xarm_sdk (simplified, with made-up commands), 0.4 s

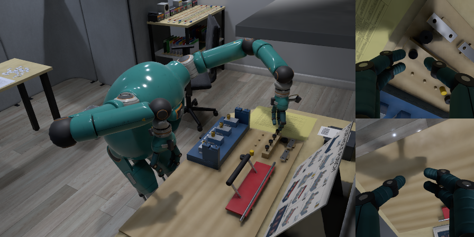R 349 -345 144, -1 -1 -100, 30 95 -1, 28, tips 0 -23 145, 12 22 146, -12 21 146. L 578 178 90, 0 -1 -100, 56 -83 1, 28, tips 0 23 146, 12 -22 146, -12 -22 146. Base. Camera 886 -1003 852, -50 70 -52, 84 54 -7
right.set_servo_cartesian([349.3, -344.6, 143.9, -179.6, -0.3, 162.4])
right.set_gripper_position(187)
right.move_thumb(0.0, -23.3, 145.4)
right.move_index(11.5, 21.7, 146.2)
right.move_middle(-11.5, 21.4, 146.2)
left.set_servo_cartesian([578.4, 177.9, 90.0, 179.6, 0.0, 34.0])
left.set_gripper_position(187)
left.move_thumb(0.0, 23.1, 145.7)
left.move_index(11.5, -21.7, 146.5)
left.move_middle(-11.5, -22.0, 146.4)
base.move(0.0, 0.0, 0.0)

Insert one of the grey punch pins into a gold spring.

right.set_servo_cartesian([349.3, -344.5, 143.8, -179.6, -0.3, 162.4])
right.set_gripper_position(191)
right.move_thumb(0.0, -23.4, 145.4)
right.move_index(11.5, 21.8, 146.1)
right.move_middle(-11.5, 21.5, 146.2)
left.set_servo_cartesian([578.4, 177.8, 65.4, 179.6, 0.0, 34.1])
left.set_gripper_position(189)
left.move_thumb(0.0, 23.3, 145.7)
left.move_index(11.5, -22.3, 146.8)
left.move_middle(-11.5, -22.1, 146.4)
